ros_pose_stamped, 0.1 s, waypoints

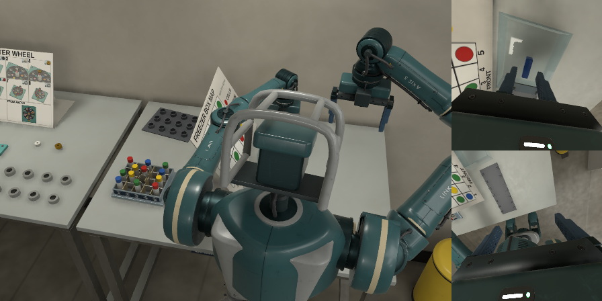R 328 -128 447, 0 0 -100, 0 -100 0, 110. L 635 103 123, 0 0 -100, 12 -99 0, 40. Base. Camera -556 -85 1122, 70 24 -68, 30 -95 -2
right_pose: {position: {x: 0.3282, y: -0.1284, z: 0.4467}, orientation: {x: -1.000, y: 0.000, z: 0.000, w: 0.000}}
right_gripper: {position: 0.1100}
left_pose: {position: {x: 0.6347, y: 0.1025, z: 0.1227}, orientation: {x: -0.998, y: -0.061, z: 0.002, w: 0.001}}
left_gripper: {position: 0.0396}
base: {forward: 0.0000, left: 0.0000, turn_left: 0.000}

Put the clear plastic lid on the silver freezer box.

right_pose: {position: {x: 0.3283, y: -0.1284, z: 0.4461}, orientation: {x: -1.000, y: 0.000, z: 0.000, w: 0.000}}
left_pose: {position: {x: 0.6338, y: 0.1014, z: 0.1020}, orientation: {x: -0.998, y: -0.057, z: 0.003, w: 0.001}}
base: {forward: 0.0002, left: -0.0001, turn_left: 0.000}
